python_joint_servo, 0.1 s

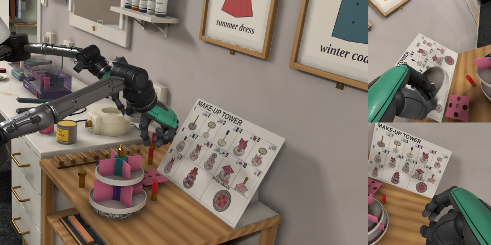R joints 145 79 -114 106 -78 64 -152, 536 -298 1031, -3 30 -95, 99 10 0, 14, tips 15 32 125, 24 61 125, 6 61 125, -10 40 66, -21 39 59. L joints 111 55 -89 111 80 -44 22, 578 75 982, 22 -19 -96, -72 63 -29, 0, tips 15 -40 124, 24 -53 125, 6 -53 125, -10 -43 56, -22 -42 51. Torso joints 169. Base. Camera 171 -1254 1432, 40 86 -32, 92 -38 11
right.servo_j([2.525, 1.370, -1.990, 1.855, -1.358, 1.110, -2.659])
right.gripper.move(0.014)
right.move_thumb(0.015, 0.032, 0.125)
right.move_index(0.024, 0.061, 0.125)
right.move_middle(0.006, 0.061, 0.125)
right.move_ring(-0.010, 0.040, 0.066)
right.move_little(-0.021, 0.039, 0.059)
left.servo_j([1.934, 0.959, -1.559, 1.930, 1.388, -0.763, 0.378])
left.gripper.move(0.000)
left.move_thumb(0.015, -0.040, 0.124)
left.move_index(0.024, -0.053, 0.125)
left.move_middle(0.006, -0.053, 0.125)
left.move_ring(-0.010, -0.043, 0.056)
left.move_little(-0.022, -0.042, 0.051)
torso.move(0.169)
base.move(0.000, 0.000, 0.000)

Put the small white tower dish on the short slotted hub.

right.servo_j([2.529, 1.371, -1.988, 1.856, -1.357, 1.114, -2.658])
right.move_thumb(0.015, 0.033, 0.124)
left.servo_j([1.973, 0.893, -1.580, 2.011, 1.293, -0.775, 0.543])
left.move_thumb(0.017, -0.055, 0.118)
left.move_index(0.022, -0.046, 0.122)
left.move_middle(0.006, -0.046, 0.122)
left.move_little(-0.021, -0.041, 0.051)
torso.move(0.168)
